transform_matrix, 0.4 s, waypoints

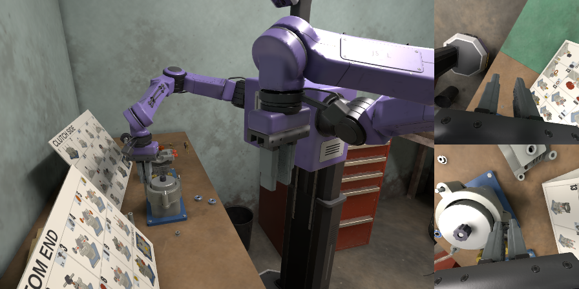R 515 -178 123, -1 0 -100, 85 -53 -1, 11. L 420 330 317, 0 0 -100, 100 7 0, 26. Base. Camera 718 639 534, -48 -81 -34, -86 51 -1
right matrix: 0.526 0.851 -0.006 0.515 0.851 -0.526 0.004 -0.178 0.000 -0.007 -1.000 0.123; gripper: 0.011
left matrix: -0.074 0.997 0.001 0.420 0.997 0.074 0.000 0.330 0.000 0.001 -1.000 0.317; gripper: 0.026
base: 0.000 0.000 0.000

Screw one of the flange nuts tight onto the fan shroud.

right matrix: 0.998 0.055 -0.004 0.516 0.055 -0.998 -0.002 -0.180 -0.004 0.001 -1.000 0.123; gripper: 0.000
left matrix: -0.074 0.997 0.000 0.421 0.997 0.074 0.001 0.329 0.001 0.000 -1.000 0.317
